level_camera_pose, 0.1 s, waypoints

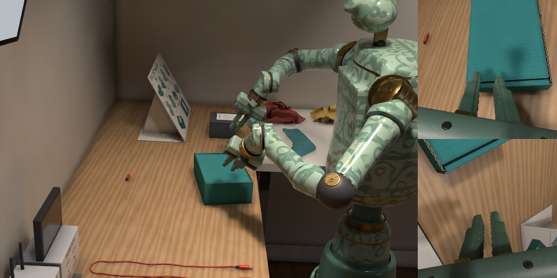R 124 726 1930, -52 85 7, -85 -52 1, 11. L 97 730 1606, -38 70 60, 87 50 -2, 19. Base. Camera 874, 2 37 93, 100 -4 0
R531682733448585507415448501011 L524682651462570560587550498019 B500500500

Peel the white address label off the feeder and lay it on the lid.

R533685755432572515427431499014 L518684657482589541598516509016 B500500499
